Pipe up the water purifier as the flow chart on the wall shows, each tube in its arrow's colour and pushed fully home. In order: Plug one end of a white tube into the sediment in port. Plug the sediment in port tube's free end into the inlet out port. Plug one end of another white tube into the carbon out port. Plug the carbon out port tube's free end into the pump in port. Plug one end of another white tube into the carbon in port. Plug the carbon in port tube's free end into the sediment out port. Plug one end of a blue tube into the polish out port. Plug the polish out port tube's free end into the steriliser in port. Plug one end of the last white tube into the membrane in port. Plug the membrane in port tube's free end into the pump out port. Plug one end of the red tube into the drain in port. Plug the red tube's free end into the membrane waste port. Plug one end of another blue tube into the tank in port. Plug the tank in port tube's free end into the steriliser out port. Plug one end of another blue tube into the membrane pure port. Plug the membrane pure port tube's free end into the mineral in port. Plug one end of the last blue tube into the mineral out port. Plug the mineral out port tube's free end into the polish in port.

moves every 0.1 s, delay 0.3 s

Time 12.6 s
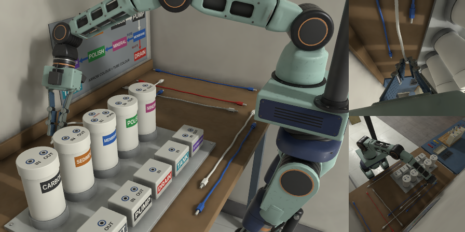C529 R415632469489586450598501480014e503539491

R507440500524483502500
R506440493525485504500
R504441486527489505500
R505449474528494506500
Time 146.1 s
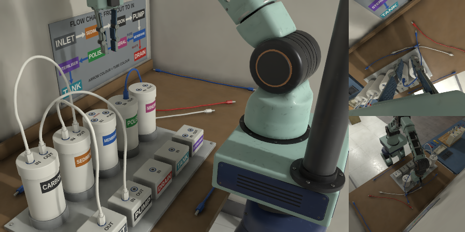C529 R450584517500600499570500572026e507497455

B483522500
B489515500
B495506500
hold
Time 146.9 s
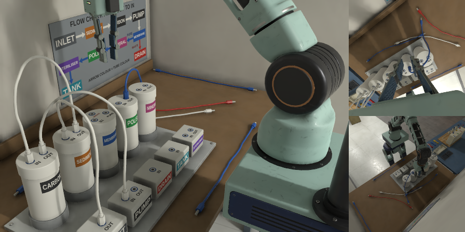C529 R453584498500600500570500572026e510497435

hold
R501506504500494500500
R502513508499487499500
R503516509498480498500
R503516508498475497500
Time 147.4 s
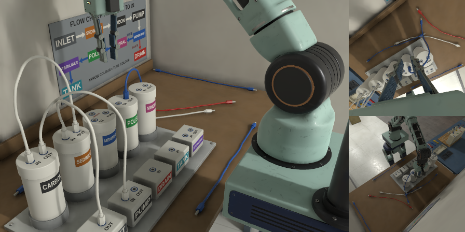C529 R453584499500600500570500572026e510497435

R504515508498471496500
R503516510498468495500
R502516513498467492500
R501516513499466490500
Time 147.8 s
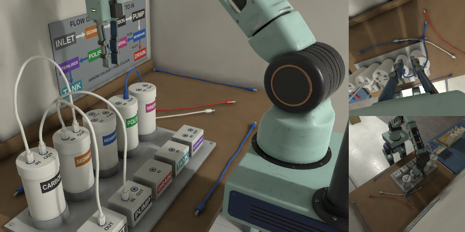C529 R454590502503600498547500588026e509502440

R499517514500466489500
R498517515502467489500
R498518517503466490500
R497518519504466491500
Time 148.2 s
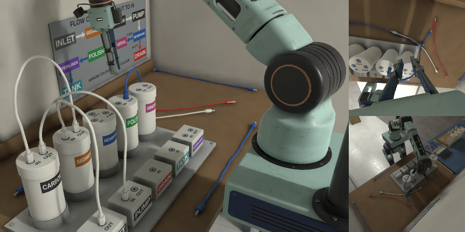C529 R455597507515599500500500600026e504512446

R497519520506466492500
R497521521506466493500
R497521522506466494500
R498523523506465496500
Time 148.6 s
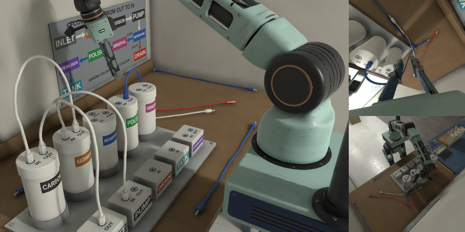C529 R454603513526596512457501590026e498521446

R498524523505465498500
R499525523504465499500
R499526523502466501500
R500527523500467501500
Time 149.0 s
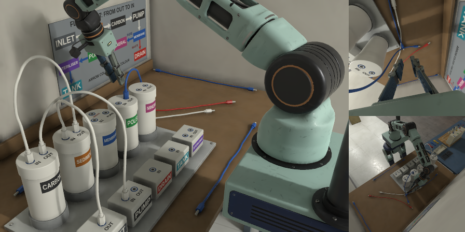C529 R453612523525591533419501558026e498519445

R501526522498469501500
R501526520496471501500
R501525518495473501500
R502524516496474500500
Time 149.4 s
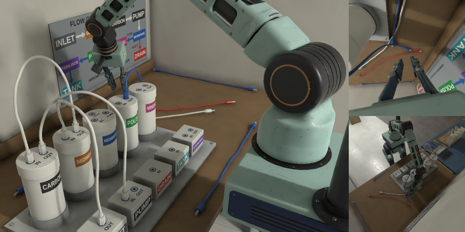C529 R452625534503589546400501505026e504518450

R502522514497475500500
R502520510497478500500
R502518507498481500500
R501515504499485500500
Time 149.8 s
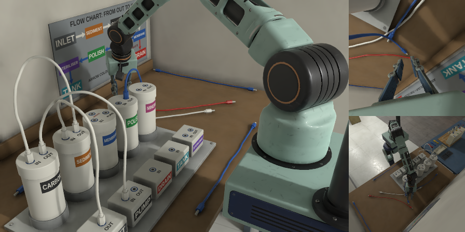C529 R453635541488591539405501468026e516526464

R501516501500491500500
R501517500
R500513499
R500506500
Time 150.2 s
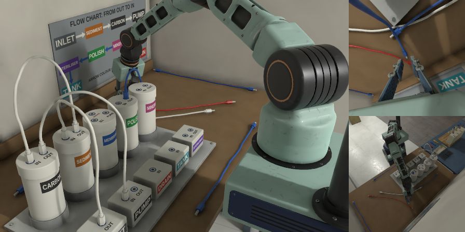C529 R454643545478593530419500441026e525536472

hold
R500500500
hold
hold
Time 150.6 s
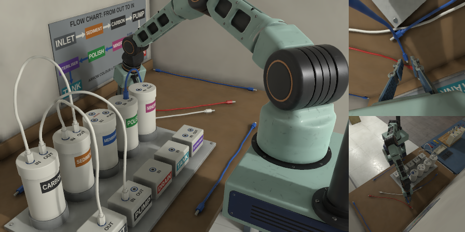C529 R454649545476593529423500437026e525539473

R502505499500499500496
R504509498500497501500
R504510498e508506505
R502509499500499500500e505508504
R500508500
R499507500
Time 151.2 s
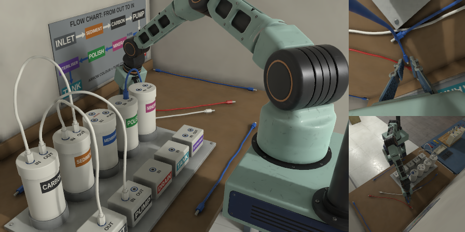C529 R454651545476593529423500436022e526540474

R500504500
hold
hold
R500502500500500500490
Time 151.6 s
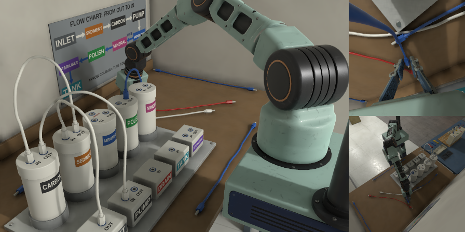C529 R455654545475593528424500435022e527543475

R500502500500500500490
R500502499500500500480
hold
hold
hold
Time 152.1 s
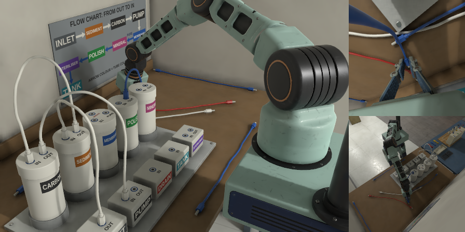C529 R455655545475592529424500435015e527543475

hold
hold
hold
hold
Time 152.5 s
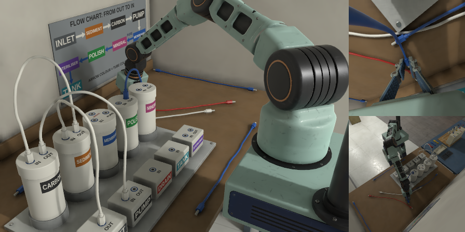C529 R455655545475592529424500435014e527543475

R500494500499502500500
R502486499498504499500
R508482499495509496500
R516483497492515493500
R525483494488520492500
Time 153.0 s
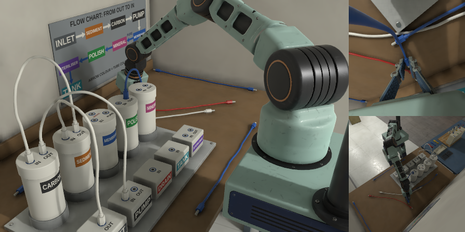C529 R455655545475592529424500435014e527542475

R533480490485523492500
R540479483485524494500
R544480477485526495500
R544482473483525495500
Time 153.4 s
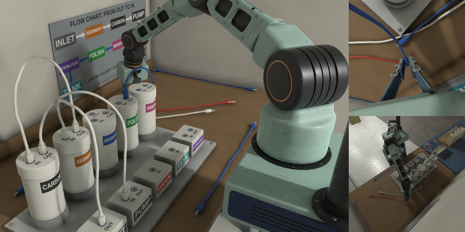C529 R462647543488597522412500453014e525539473

R541485472480523497500
R537488470476522499500
R535489467474521500500
R533491464473520503500
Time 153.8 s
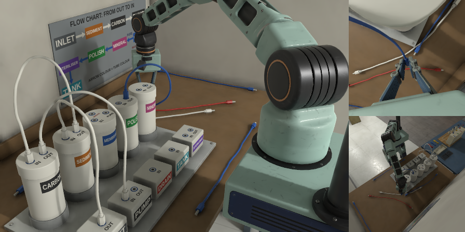C529 R479638534500600501401500487014e531531473

R531491462473520505500
R529491460474519507500
R527491456474519509500
R525490454476519510500
